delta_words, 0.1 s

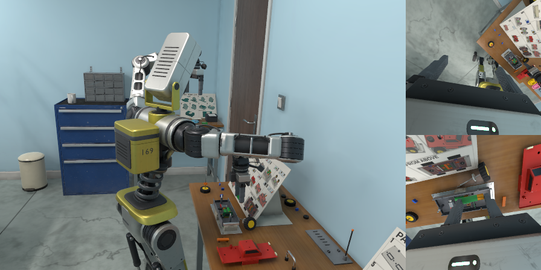R 179 585 1124, 4 100 0, 18 -1 -98, 49. L -43 202 1582, 0 100 0, 62 0 -79, 110. Base. Camera 721, 1 27 96, 100 -4 0

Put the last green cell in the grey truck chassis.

R left 39 down 29 away 20 cw 1 tipleft 1 close 10 L right 0 B500500500
